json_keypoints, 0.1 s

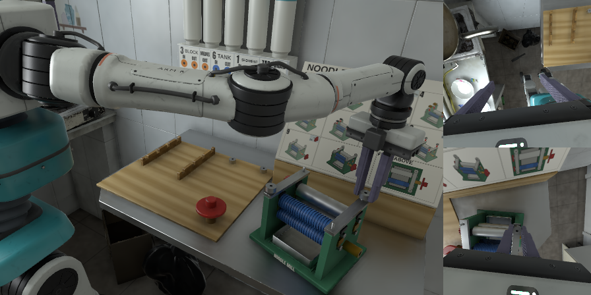R 397 -706 174, 1 0 -100, -37 -93 0, 22. L 331 230 406, 0 0 -100, 0 -100 0, 128. Base. Camera -250 -695 578, 77 42 -47, 49 -87 2
{"right": {"points": [395.8, -705.3, 293.8, 404.3, -686.0, 173.7, 388.9, -725.4, 173.8]}, "left": {"points": [331.1, 229.8, 526.2, 331.2, 155.7, 406.2, 331.0, 303.7, 406.2]}, "base": [0.0, 0.0, 0.000]}

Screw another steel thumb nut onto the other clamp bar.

{"right": {"points": [394.5, -703.8, 292.9, 402.4, -697.1, 173.0, 386.5, -710.1, 172.9]}, "left": {"points": [330.7, 230.1, 526.3, 330.8, 156.1, 406.3, 330.6, 304.1, 406.2]}, "base": [-0.1, 0.1, 0.000]}
